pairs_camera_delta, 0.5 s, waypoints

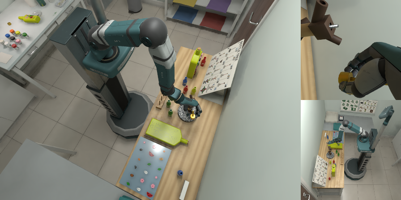R 250 91 942, 23 86 45, 97 -17 -17, 21, tips 15 28 124, 21 64 126, 4 65 125. Base. Camera 1163, -6 -40 -91

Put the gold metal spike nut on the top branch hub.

position x=+14 y=-109 z=+5 rotation rx=+0.8 ry=-13.2 rz=-7.9 grip=-14 thumb thumb_x=+0 thumb_y=+11 thumb_z=-3 index index_x=-1 index_y=-8 index_z=-2 middle middle_x=+0 middle_y=-4 middle_z=-1 | base forward=+0 left=+0 turn_left=+0.0
